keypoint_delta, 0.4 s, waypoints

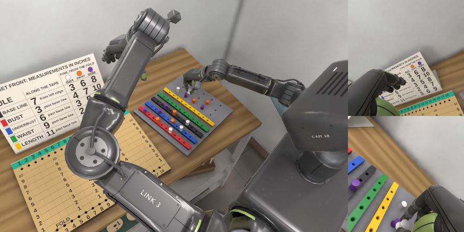R 133 905 809, 0 100 1, -73 -1 68, 1, tips 15 35 124, 16 57 125, 7 44 68, -10 41 60, -21 39 55. L -92 558 581, 0 100 0, 74 0 -67, 96, tips 15 12 123, 21 -106 124, 4 -106 125, -13 -107 122, -28 -104 102. Base. Camera 988, 6 81 59, 100 -7 0

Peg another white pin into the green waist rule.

R522502419497499503504499496t502517494i503484494m500500496r500501497l500501497 L500500500500500500500500500 B500500500
